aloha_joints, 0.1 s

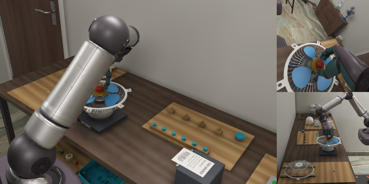R joints 12 42 42 79 10 75 -106, 490 214 160, 1 1 -100, -59 81 1, 38, tips 15 21 125, 24 73 126, 6 73 125, -10 40 66, -22 39 59. Torso joints 635. Base. Camera -205 -542 751, 67 53 -52, 64 -77 3
[0.205, 0.734, 0.726, 1.382, 0.181, 1.315, -1.852, 0.39, 0.015, 0.021, 0.125, 0.024, 0.073, 0.126, 0.006, 0.073, 0.125, -0.010, 0.040, 0.066, -0.022, 0.039, 0.059, 0.635, 0.000, 0.000, 0.000]

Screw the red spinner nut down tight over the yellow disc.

[0.063, 0.889, 0.770, 1.143, -0.058, 1.700, -2.187, 0.40, 0.015, 0.021, 0.125, 0.024, 0.073, 0.126, 0.006, 0.074, 0.125, -0.010, 0.040, 0.065, -0.021, 0.039, 0.059, 0.635, 0.000, 0.000, 0.000]
